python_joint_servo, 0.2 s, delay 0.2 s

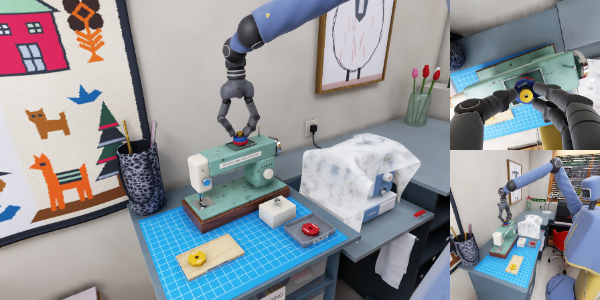R joints 149 -7 -146 88 -23 60 -58, 777 117 1123, 0 0 -100, -32 -95 0, 27, tips 0 -25 177, 15 24 178, -15 24 178. Torso joints 537. Camera -26 539 1447, 84 -38 -40, -44 -90 -7
arm.servo_j([2.602, -0.128, -2.548, 1.544, -0.403, 1.040, -1.021])
arm.gripper.move(0.027)
arm.move_thumb(0.000, -0.025, 0.177)
arm.move_index(0.015, 0.024, 0.178)
arm.move_middle(-0.015, 0.024, 0.178)
torso.move(0.537)

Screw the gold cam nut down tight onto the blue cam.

arm.servo_j([2.609, -0.134, -2.559, 1.549, -0.380, 1.043, -1.775])
arm.move_index(0.015, 0.024, 0.179)
arm.move_middle(-0.015, 0.023, 0.178)
